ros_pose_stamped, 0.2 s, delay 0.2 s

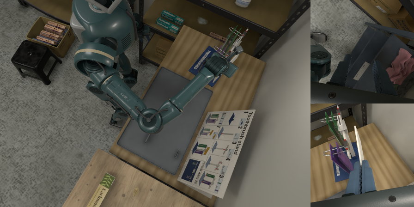R 588 -84 1212, 48 56 -67, 81 -58 10, 2. L 163 308 751, 31 6 -95, 95 6 31, 40. Base. Camera 291 -621 2002, 1 35 -94, 99 15 7
right_pose: {position: {x: 0.5879, y: -0.0837, z: 1.2124}, orientation: {x: -0.805, y: -0.435, z: -0.377, w: 0.144}}
right_gripper: {position: 0.0021}
left_pose: {position: {x: 0.1634, y: 0.3079, z: 0.7507}, orientation: {x: 0.675, y: 0.720, z: 0.129, w: 0.094}}
left_gripper: {position: 0.0402}
base: {forward: 0.0000, left: 0.0000, turn_left: 0.000}

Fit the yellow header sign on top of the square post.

right_pose: {position: {x: 0.6122, y: 0.0247, z: 1.2523}, orientation: {x: -0.781, y: -0.440, z: -0.397, w: 0.198}}
right_gripper: {position: 0.0000}
left_pose: {position: {x: 0.1632, y: 0.3080, z: 0.7505}, orientation: {x: 0.675, y: 0.720, z: 0.129, w: 0.094}}
base: {forward: -0.0001, left: 0.0002, turn_left: 0.000}
